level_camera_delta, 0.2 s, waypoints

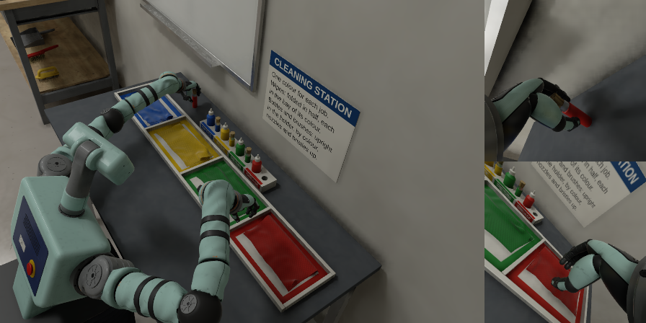R 65 908 734, 5 100 4, 81 -7 58, 27, tips 13 19 104, 18 59 105, 3 59 105. L -150 1014 1496, 17 95 25, -54 30 -79, 32, tips 13 -17 104, 18 -62 105, 4 -62 105. Base. Camera 1066, 5 68 73, 100 -7 0

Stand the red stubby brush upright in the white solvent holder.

R500500500500500500499t500500500i500500500m500500500 L500500500500500500492t500496500i500505500m500505500 B500500500
